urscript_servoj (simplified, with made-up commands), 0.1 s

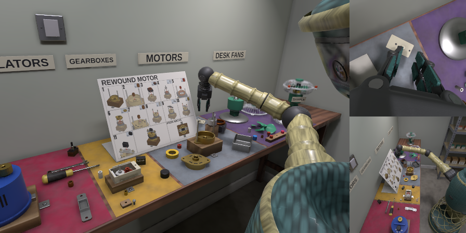R joints 148 87 49 86 -111 -96 62, 613 -892 121, 16 -38 -91, -93 -38 0, 34. Torso joints 553. Camera 175 270 518, 45 -82 -35, -87 -49 2
servoj([2.5799, 1.5160, 0.8616, 1.5067, -1.9433, -1.6821, 1.0753])
rq_move(178)
set_torso([0.553])

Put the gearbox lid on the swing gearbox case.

servoj([2.5255, 1.4617, 0.8195, 1.4118, -1.9163, -1.5891, 1.1085])
